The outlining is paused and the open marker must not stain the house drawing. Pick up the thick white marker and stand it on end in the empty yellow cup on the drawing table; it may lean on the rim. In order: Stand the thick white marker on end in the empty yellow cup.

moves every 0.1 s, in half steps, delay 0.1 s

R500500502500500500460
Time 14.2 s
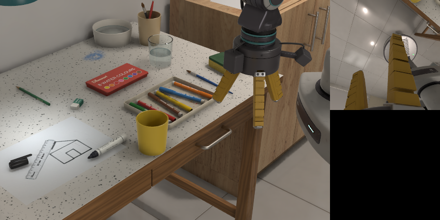C531 R544639481500600500494500600101e585536512

R485504508500498500460
R465510519500496500460
R443516530500494500500
R428520538500490500500
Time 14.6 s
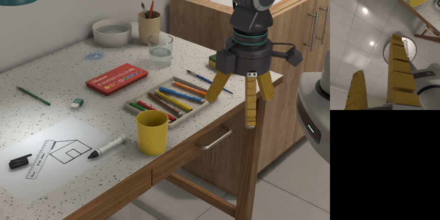C531 R539640483500600500492500600098e583537512

R419524540500486500460
R415528542500484500465
R415528544500484502500
R415528544500482502500
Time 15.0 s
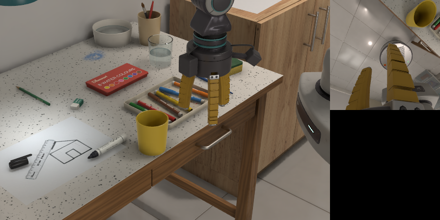C531 R522646492500600500481500598066e570542513

R415530544500480502500
R415532544500478500500
R415534544500478502500
R415536542500476502500
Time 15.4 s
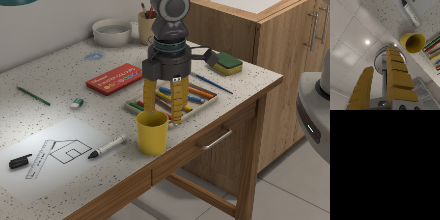C531 R503652501501600500466500594061e556552515

R417536542500474502500
R417540542500474502500
R419544540500474502500
R421546539500472502500
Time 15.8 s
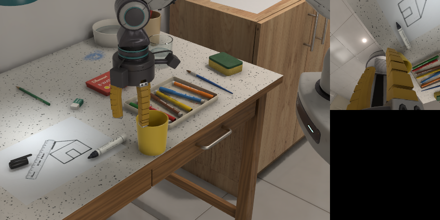C531 R484661510500600500449500586053e543565519

R426550537500472502500
R430554536500472500500
R439560531500472500500
R450562525500472502500
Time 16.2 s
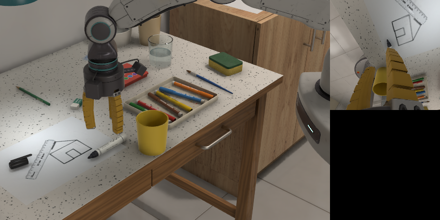C531 R468672518501600500432501573053e531586524

R467556515500476502500
R483544508500482502500
R491530505500488502500
R495514503
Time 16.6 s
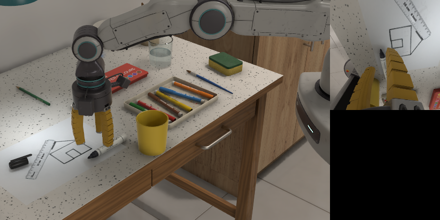C531 R462684521501600500420501561053e526607526

R500504502
R500500500500500502500
R500500500
hold
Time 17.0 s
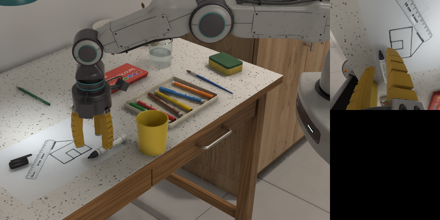C531 R462685521500600500420500559053e526609526

hold
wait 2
R502498502
hold
R502498502
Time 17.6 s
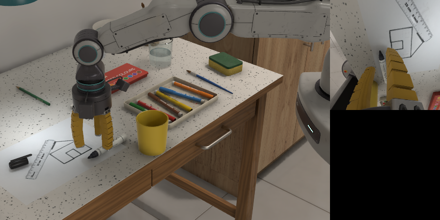C531 R462685521500600500420500560053e526608526

hold
hold
R504510501
R506522499
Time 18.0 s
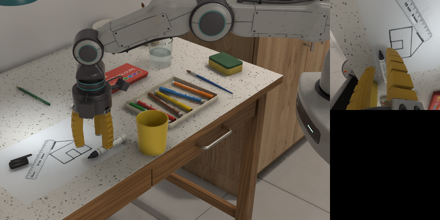C531 R462685521500600500420500560053e526608526

R506526499
R504524499500500500487
R502520500
R500512502
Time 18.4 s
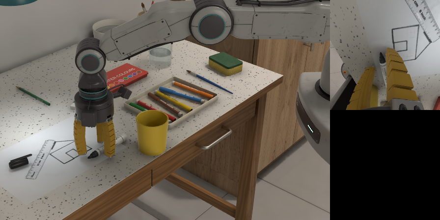C531 R463691521500600500420500560053e526609526

R500504502
hold
R502500500500500500463
hold
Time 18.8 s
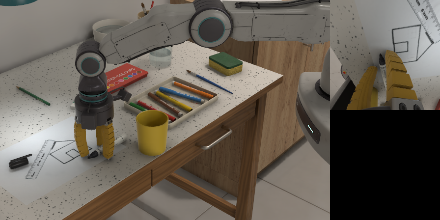C531 R463692521500600500420500560039e526611526

hold
hold
hold
R500500502
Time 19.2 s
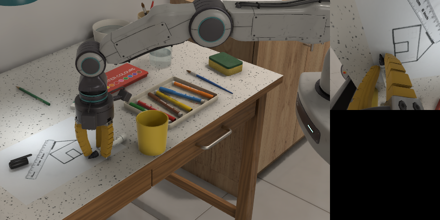C531 R463692521500600500420500560024e526611525

hold
hold
R498484502
R494466499500500502490
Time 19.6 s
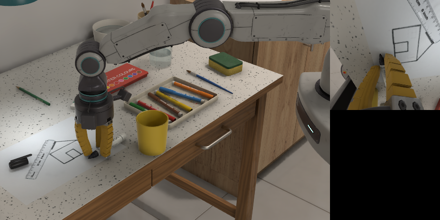C531 R463692521500600500420500560024e526611526

R492448499499504508500
R494438499498508516500
R496430499496510524500
R500430500496512528491
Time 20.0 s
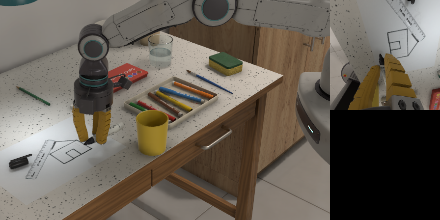C531 R461680520491600499422494563023e527599526

R508430501496514530491
R516432502494516529500
R523436506493516531504
R529442506491514531500
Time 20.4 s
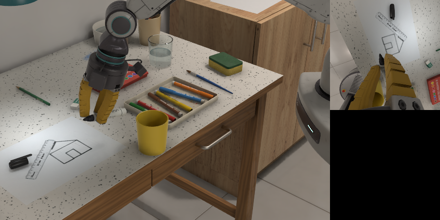C531 R463665520469595498433479571022e536574526

R533450507491514531500
R537458508489514531500
R541466508489514531500
R543472509489514531500
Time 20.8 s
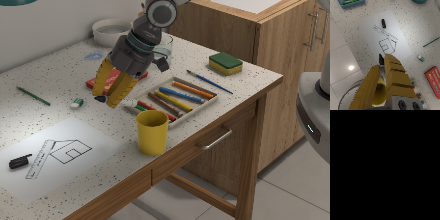C531 R471654522446584496448470580023e548557527

R541478508487514530500
R539482508487512530490
R537486508487512530500
R537490508485512530500
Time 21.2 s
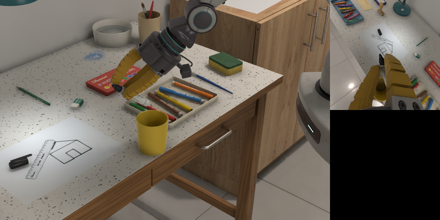C531 R480650523428569496464467587023e556550528

R533492507485510532500
R531494507485508532500
R525496506488508528494
R518496505488506525500
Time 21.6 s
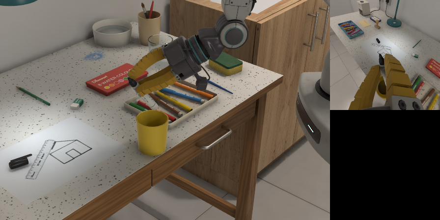C531 R488648524414550495478471593022e554552528

R510498501491504517500
hold
hold
hold
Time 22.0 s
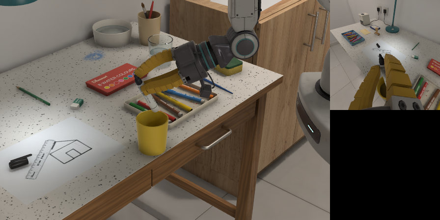C531 R490648525409541495483473595022e549557528

hold
R500500502500500500493
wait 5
R498502502
hold
hold
hold
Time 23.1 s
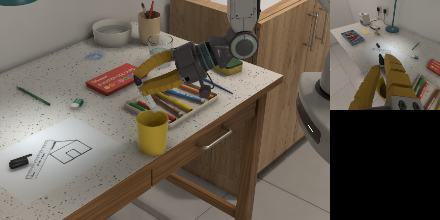C531 R489648525409541495483473595022e548557528

R500514500
R500530500
R500544500
R502550500
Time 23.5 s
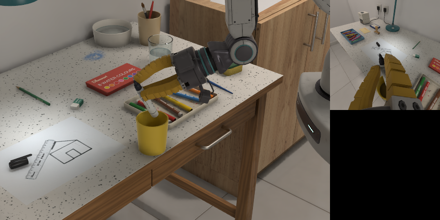C531 R489652525409541495483473595022e546560528

R502554500
R500552500
R500544500
R502534500
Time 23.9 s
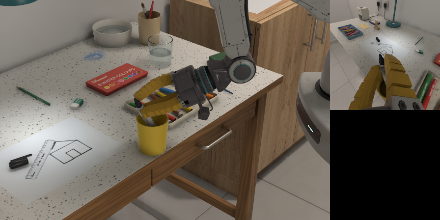C531 R489664524409541495483473595022e537572527

R500522500
R500516502
hold
hold
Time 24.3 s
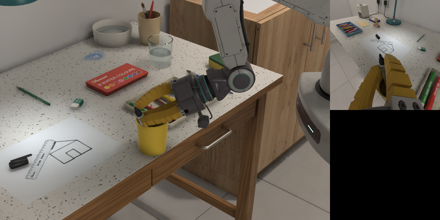C531 R489669524409541495483473595022e534578527

hold
R500500500500500500513
hold
hold
hold
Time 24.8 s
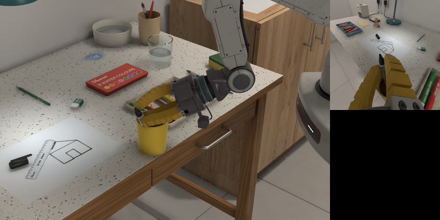C531 R489669524409541495483473595026e534578527

hold
hold
R504494503500500498500
R510486501501500492500
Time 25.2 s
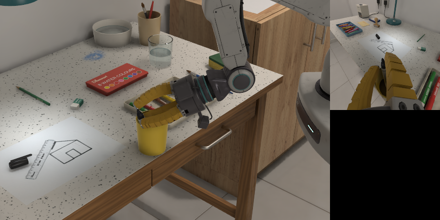C531 R489669524409541495483473595031e534578527

R518472503502500486513
R522460501501500478500
R526452502501500470540
R526446502501500466538
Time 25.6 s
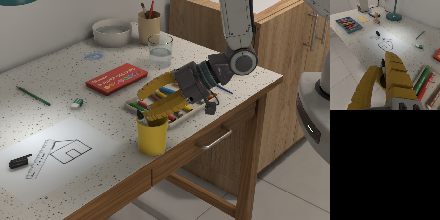C531 R493662525415553495479475594040e541566528

R524444504501500464540
R522444503503500464540
R522446503501500464539
R520448503501500464500
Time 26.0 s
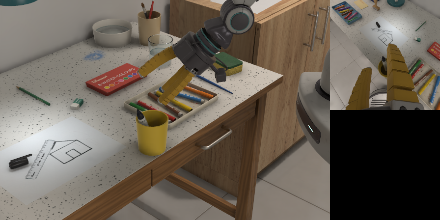C531 R499649525431573496473479594074e562545529

R516460502502500472500
R508482501500500486500
R502498500
R498500502500500498500
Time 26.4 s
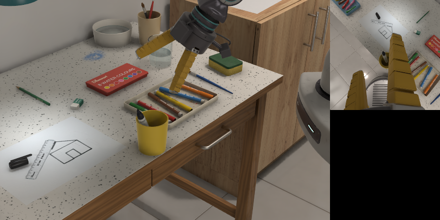C531 R501642525444583497470483594101e574538529

hold
hold
R500502500
hold
hold
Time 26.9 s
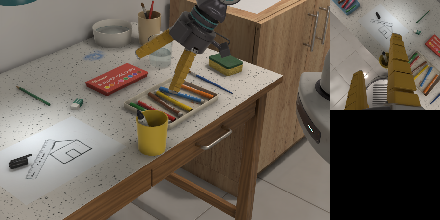C531 R501643525444583497470483594101e574538529

hold
R500500502
hold
hold
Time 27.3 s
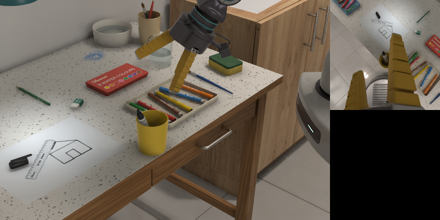C531 R501643525444583497470483594101e574538529

hold
hold
hold
hold
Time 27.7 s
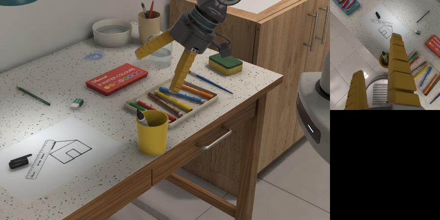C531 R501643525444583497470483594101e574538529

done
